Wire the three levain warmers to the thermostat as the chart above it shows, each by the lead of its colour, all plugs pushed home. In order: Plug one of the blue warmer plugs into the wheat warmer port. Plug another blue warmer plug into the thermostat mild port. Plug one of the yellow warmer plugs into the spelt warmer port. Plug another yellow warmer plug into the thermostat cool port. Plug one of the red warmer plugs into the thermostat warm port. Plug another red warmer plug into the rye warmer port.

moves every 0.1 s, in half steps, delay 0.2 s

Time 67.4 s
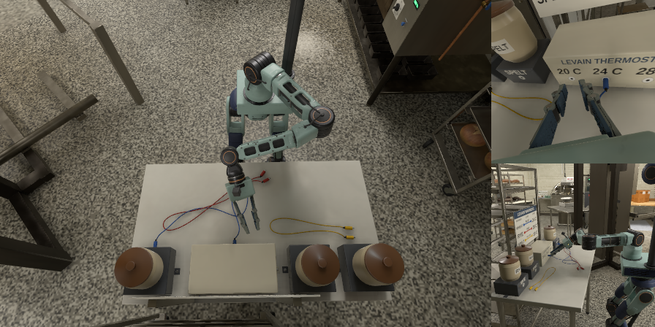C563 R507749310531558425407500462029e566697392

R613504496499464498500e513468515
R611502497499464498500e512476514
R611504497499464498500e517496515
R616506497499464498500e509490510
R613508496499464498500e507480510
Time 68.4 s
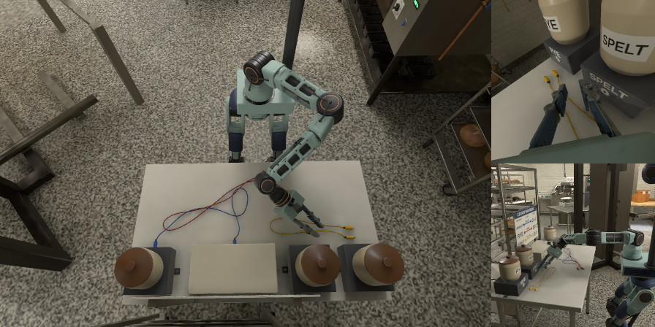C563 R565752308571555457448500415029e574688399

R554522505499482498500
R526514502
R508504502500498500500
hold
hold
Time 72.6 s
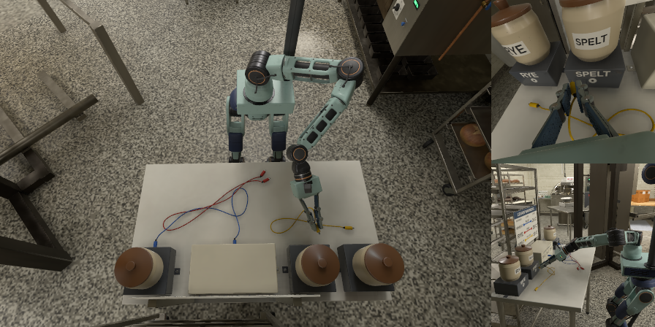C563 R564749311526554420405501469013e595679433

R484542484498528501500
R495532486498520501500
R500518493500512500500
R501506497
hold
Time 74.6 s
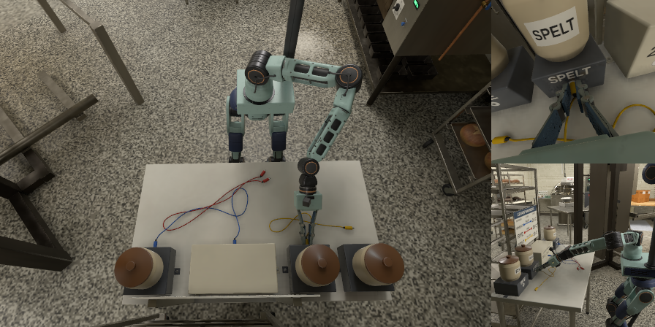C563 R558760300501556417400500498013e594683428

R501500502
R501500502
R501500502
hold
hold
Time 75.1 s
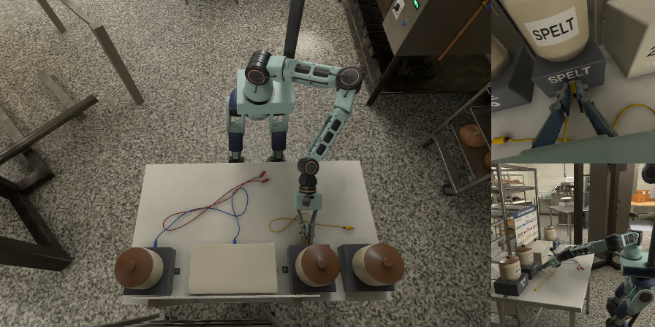C563 R558760300501554416400500499013e595686430

hold
R501500502500500500516
hold
hold
hold
hold
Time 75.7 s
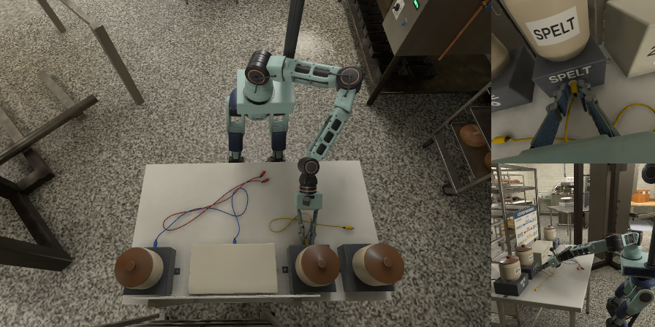C563 R558760301501554416400500499028e595686430

hold
R498486516500490500500
R500470532500480500500
R502458539500472500500
R506460542500466500500
R511468534500464500500
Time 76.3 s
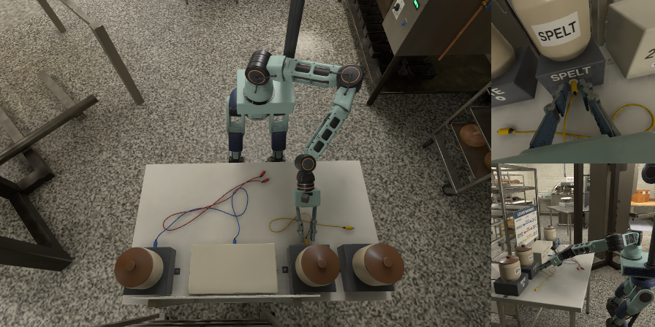C563 R558758303505554416400500494029e595685431

R515480522500464500500e488494475
R521494510502464499500e483506461
R524502503502462499500
R528504498500462500500
R528508498500462500500
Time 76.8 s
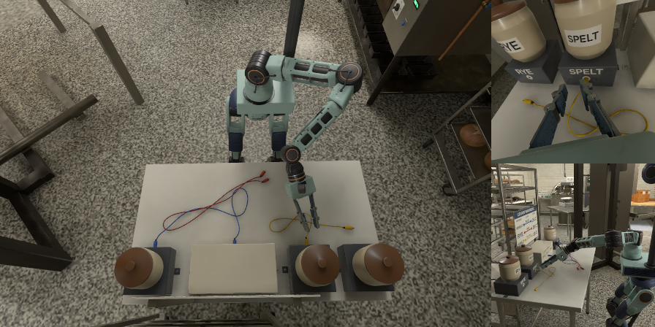C563 R561750312533555423408500461029e593681427

R526508499500464500500e475516452
R526508499500464500500e473520453
R526506499500464500500e471518454
R526506499502464499500e469516454
R526506499502462499500e470518455
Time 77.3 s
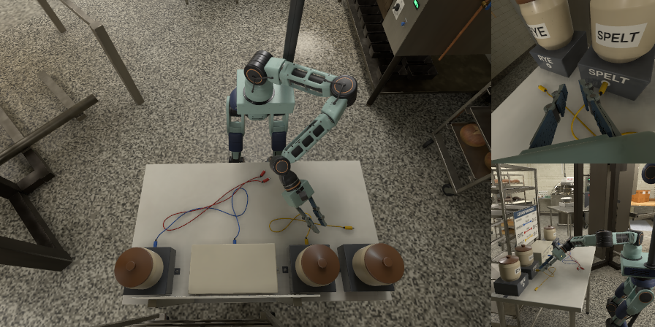C563 R569751312557555439427500432029e586685415

R527508501500462500500
R526508502500464500500
R524510503500464500500e460504459
R524510503500464500500e460498462
R524510503500464500500e458496463
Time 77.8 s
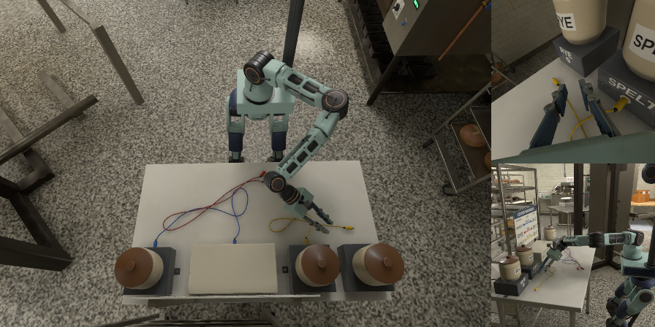C563 R575753312573555459451500413029e578689403

R525514505500466500500e457494464
R521514505500468500500
R516512506500474500500
R512512507500482500500e480506485
R506506506500492500500
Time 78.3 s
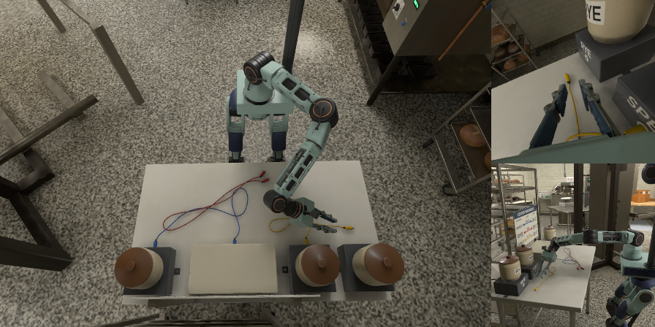C563 R582756313582555487485500401029e567689393

R501500502
hold
hold
R537508497500498500500
R571516498500496500500
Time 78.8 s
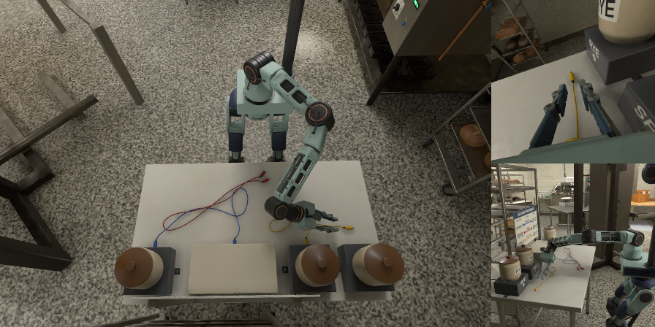C563 R584758314583556494493500400029e564690391

R577524499500496500500e522516514
R557528498e517520510
R537532497e511524505
R522534500500500500500
R507526500
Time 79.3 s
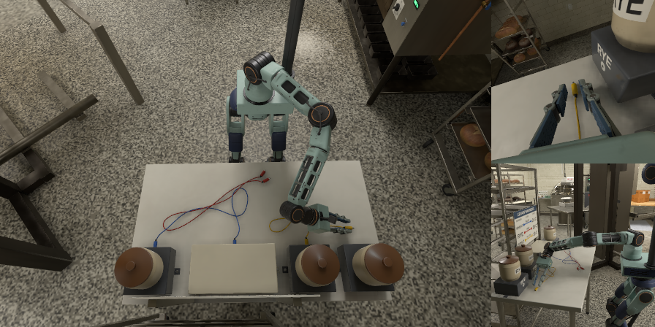C563 R598763313583555496496500400029e567693393

R500516500
hold
hold
R500504500
R499502498500500500490
R499502498500500500490
